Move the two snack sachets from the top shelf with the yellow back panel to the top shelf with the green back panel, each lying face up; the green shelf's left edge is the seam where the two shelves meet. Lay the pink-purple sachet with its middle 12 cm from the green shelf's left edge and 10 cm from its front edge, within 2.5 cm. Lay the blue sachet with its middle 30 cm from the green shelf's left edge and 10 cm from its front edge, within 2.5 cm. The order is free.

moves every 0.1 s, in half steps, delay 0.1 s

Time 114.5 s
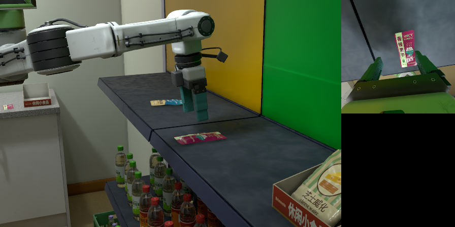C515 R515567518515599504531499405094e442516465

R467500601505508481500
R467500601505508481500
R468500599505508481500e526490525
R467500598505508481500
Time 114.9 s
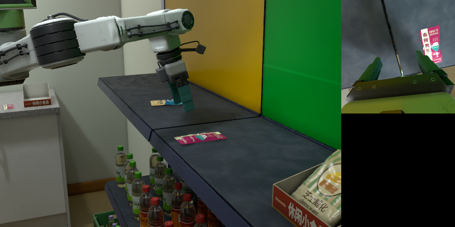C515 R509566537528596505526498403094e444514467

R467500598505508481500
R467498598505508481500
R468498599505506481500
R468500599505506481500
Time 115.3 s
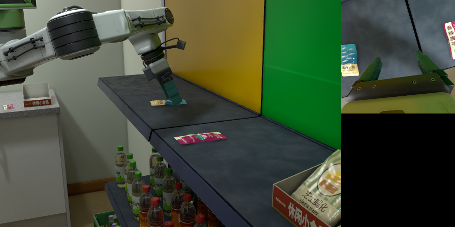C515 R501566561543590506519498402094e454508479

R467500598504508482500
R465498600504508482500
R465498600505508481500
R468498597505508481500
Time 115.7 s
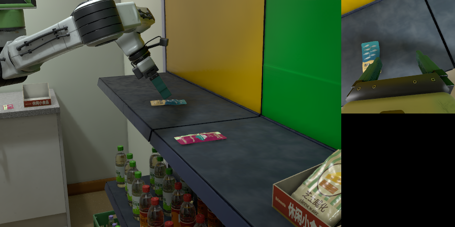C515 R495566579554584506514498401094e463505494

R471498589504508482500e544518606
R474498579504506485500e537530595
R479500557503504490500e523518571
R486498535501502493500
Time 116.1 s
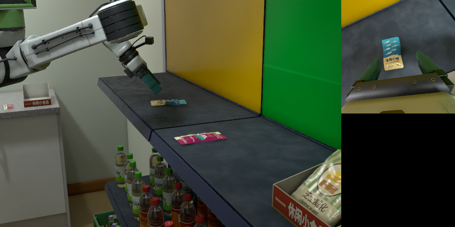C515 R489566598564576505509500400094e471506516

R493498515501502496500
hold
hold
hold
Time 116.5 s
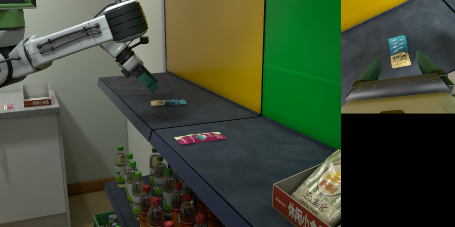C515 R487566603567574505507500400094e473506523

hold
R510506500500500500485
R524512501
R544524502
R557534501
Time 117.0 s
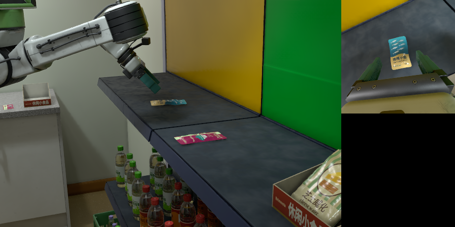C515 R489567603567574505507500400092e473508523

R552540502
R536540503
R517534501
R506522499
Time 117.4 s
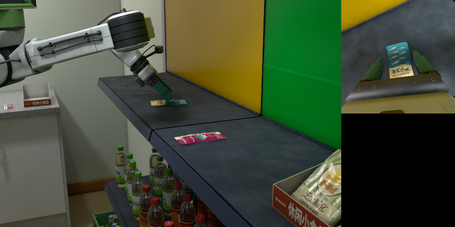C515 R500576604567574505507500400079e475515521

R500512500
hold
hold
R498500499500500500466
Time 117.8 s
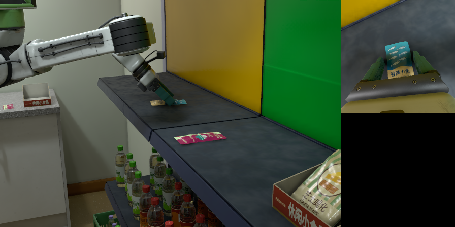C515 R500579604567574505507500400079e475515522

R498502499
hold
hold
hold
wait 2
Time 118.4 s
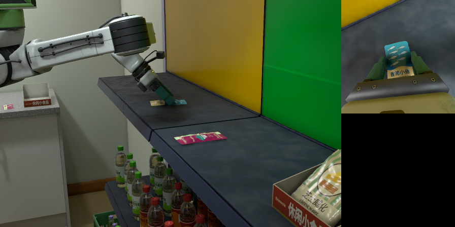C515 R500579604568574505507500400058e475515522

hold
R500502500500500503497
hold
R500502500500500500500
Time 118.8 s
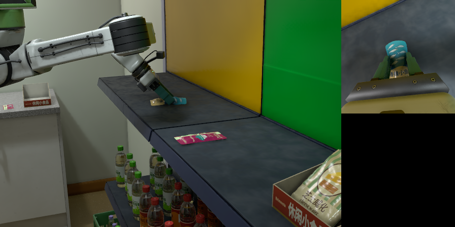C515 R500579603567574505507500400043e475515521

hold
hold
R500496500
R500490500
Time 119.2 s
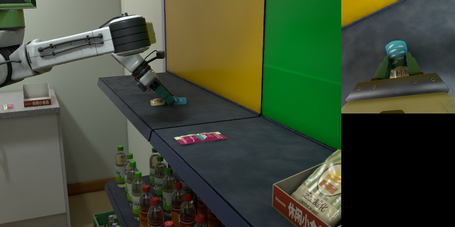C515 R500579603567574505507500400043e475515522

R501476498
R502464497
R502458494
R502458491
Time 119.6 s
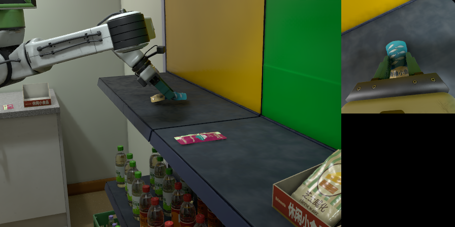C515 R500573603567574505507500400043e474513521

R501472493
hold
hold
hold
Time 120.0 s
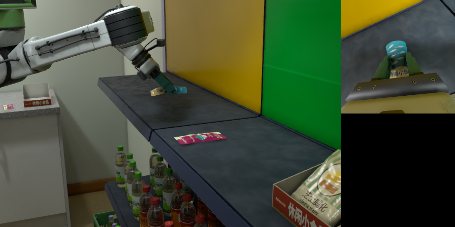C515 R500569602567574505507500400043e473510519

hold
R503500490
R507498475500498500500
R514496450
R520494429500496500500
R524494410500494500500
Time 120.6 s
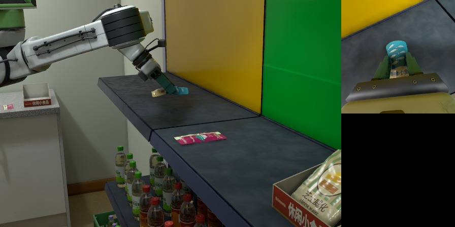C515 R503568595567574505508500400043e470509508

R527492400500494500500
R528494392500494500500
R528494392501494498500
R528492392501494498500
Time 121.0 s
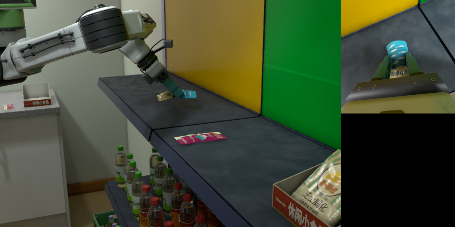C515 R508567576567574508512500401043e462510490

R530492394500494500500e424504408
R530494394500494500500
R530494394500494500500
R528494392500494500500
